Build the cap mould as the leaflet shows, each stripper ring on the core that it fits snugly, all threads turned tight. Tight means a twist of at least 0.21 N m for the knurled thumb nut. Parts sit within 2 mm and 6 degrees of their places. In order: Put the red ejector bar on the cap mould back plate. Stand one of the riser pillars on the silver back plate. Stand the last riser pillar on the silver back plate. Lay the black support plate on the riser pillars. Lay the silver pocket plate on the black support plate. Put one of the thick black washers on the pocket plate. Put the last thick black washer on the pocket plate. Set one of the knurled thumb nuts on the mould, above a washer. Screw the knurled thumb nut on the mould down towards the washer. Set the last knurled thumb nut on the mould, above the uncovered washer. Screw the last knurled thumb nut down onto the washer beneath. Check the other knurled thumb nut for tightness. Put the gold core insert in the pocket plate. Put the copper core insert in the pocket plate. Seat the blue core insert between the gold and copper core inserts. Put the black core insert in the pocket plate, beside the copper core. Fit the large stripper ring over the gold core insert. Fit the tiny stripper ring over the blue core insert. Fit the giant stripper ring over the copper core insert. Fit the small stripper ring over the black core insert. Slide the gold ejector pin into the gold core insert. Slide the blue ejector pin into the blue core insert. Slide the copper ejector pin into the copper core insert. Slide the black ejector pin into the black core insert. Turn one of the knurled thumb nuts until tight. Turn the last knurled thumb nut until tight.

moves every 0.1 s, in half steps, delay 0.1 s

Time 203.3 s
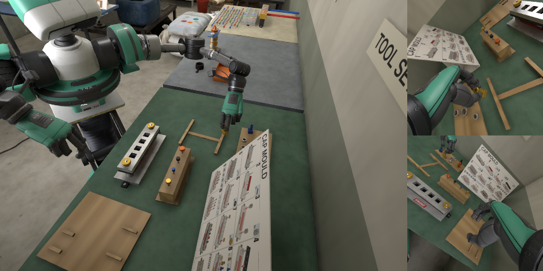C544 R416614354501600501599499486038t514520624i524574625m506574625r490540566l478539560e308579354 L524643419500600500527500596009t515466624i524444625m506441626r490457556l478458551e495606514

L394492483500522500500
L394492483499522503500
L395492487499522503500
L395492489500524500500
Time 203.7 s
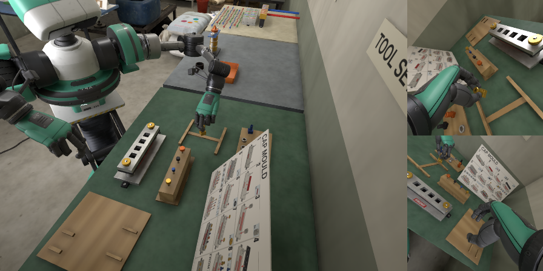C544 R416614354501600501599499486038t514520624i524574625m506574625r490540566l478539560e308579354 L501642415500600500542500591009t515466624i524444625m506441626r490457556l478458551e494605515

L394492492500528500500e505506484
L395492494501530502500e508510480
L394492496501534502500
L394492501500536500500
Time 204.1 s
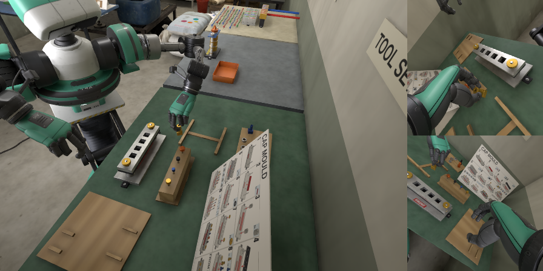C544 R416614354501600501599499486038t514520624i524574625m506574625r490540566l478539560e308579354 L478640413501600501560499580009t515466624i524444625m506441626r490457556l478458551e496608511

L397492504498538501500
L407496505499536503500
L419500504501530502500
L445504502500520500500
